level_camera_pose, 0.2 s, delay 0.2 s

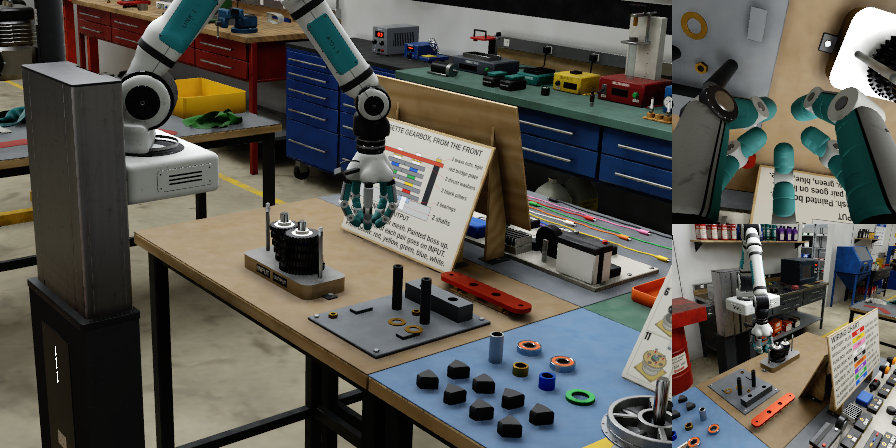R 78 640 2026, -1 100 1, 8 -1 100, 30, tips 0 -24 146, 22 -7 146, 14 18 146, -14 18 146, -22 -7 146. Base. Camera 817, 0 31 95, 100 -2 0
R519660756499600501508499600030t500500500i500500500m500500500r500500500l500500500 B500500500

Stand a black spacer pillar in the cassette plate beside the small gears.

R534669743499600500501500600033t500499500i502499501m501502501r499502501l499500501
